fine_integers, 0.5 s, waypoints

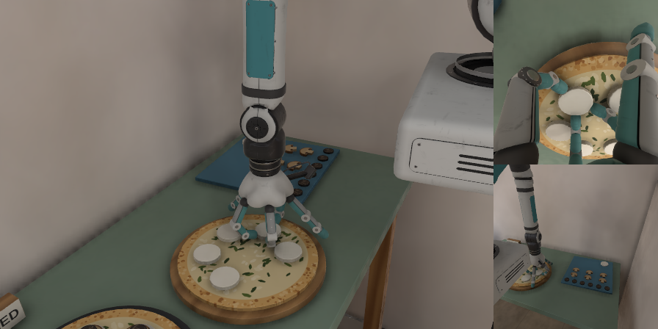R 416 37 25, 0 0 -100, 8 100 0, 48, tips 0 -33 134, 108 -35 133, 19 26 133, -18 25 133, -109 -35 133. Base. Camera 107 694 574, 41 -78 -47, -89 -44 -5
41583,3688,2454,-1187,-31364,48,4824,0,-3327,13435,10834,-3548,13331,1902,2585,13271,-1814,2513,13277,-10866,-3545,13307,0,0,0

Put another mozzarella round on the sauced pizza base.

41600,3625,3612,-1323,-31347,64,6210,0,-3850,14156,11234,-3648,12931,2343,3254,14204,-2380,3198,14219,-11266,-3645,13007,0,-2,0
